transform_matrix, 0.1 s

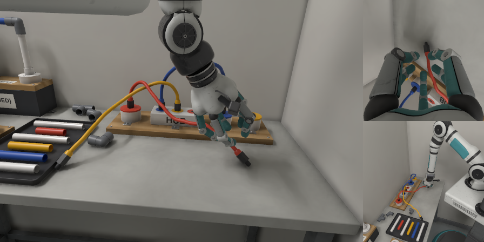R 535 -69 90, 40 -37 -84, 22 93 -30, 40, tips 0 -28 147, 27 -8 147, 16 23 146, -17 22 146, -27 -9 146. Base. Camera 42 -190 321, 82 42 -39, 47 -88 4
matrix: -0.889 0.221 0.401 0.535 0.064 0.927 -0.370 -0.069 -0.453 -0.303 -0.838 0.090; gripper: 0.040; thumb: 0.000 -0.028 0.147; index: 0.027 -0.008 0.147; middle: 0.016 0.023 0.146; ring: -0.017 0.022 0.146; little: -0.027 -0.009 0.146
base: 0.000 0.000 0.000

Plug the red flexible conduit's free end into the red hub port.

matrix: -0.890 0.220 0.400 0.534 0.053 0.920 -0.389 -0.070 -0.454 -0.325 -0.830 0.089; index: 0.027 -0.009 0.147; ring: -0.016 0.022 0.146; little: -0.026 -0.009 0.146
